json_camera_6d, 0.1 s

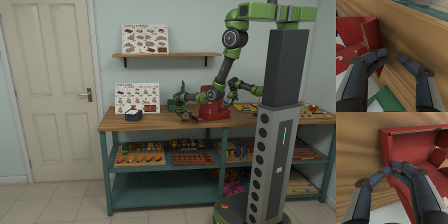R 522 -46 2067, -41 86 31, -83 -22 -51, 0, tips 0 -10 145, 12 8 147, -12 6 147. L 175 55 1956, 61 55 57, -70 72 6, 20, tips 0 19 145, 12 -18 147, -12 -18 146. Base. Camera 1542, -1 -95 -30
{"right": {"position": [0.522, -0.046, 2.067], "rotation": [0.368, 0.465, -0.805, -0.833, -0.220, -0.508], "gripper": 0.000, "thumb": [0.000, -0.010, 0.145], "index": [0.012, 0.008, 0.147], "middle": [-0.012, 0.006, 0.147]}, "left": {"position": [0.175, 0.055, 1.956], "rotation": [0.374, 0.433, -0.820, -0.696, 0.715, 0.059], "gripper": 0.020, "thumb": [0.000, 0.019, 0.145], "index": [0.012, -0.018, 0.147], "middle": [-0.012, -0.018, 0.146]}, "base": [0.000, 0.000, 0.000]}

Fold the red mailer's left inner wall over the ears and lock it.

{"right": {"position": [0.522, -0.039, 2.069], "rotation": [0.368, 0.466, -0.804, -0.833, -0.219, -0.508], "gripper": 0.000, "thumb": [0.000, -0.007, 0.146], "index": [0.012, 0.004, 0.147], "middle": [-0.012, 0.004, 0.146]}, "left": {"position": [0.175, 0.055, 1.957], "rotation": [0.375, 0.433, -0.820, -0.697, 0.715, 0.059], "gripper": 0.020, "thumb": [0.000, 0.019, 0.145], "index": [0.012, -0.018, 0.147], "middle": [-0.012, -0.018, 0.146]}, "base": [0.000, 0.000, 0.000]}
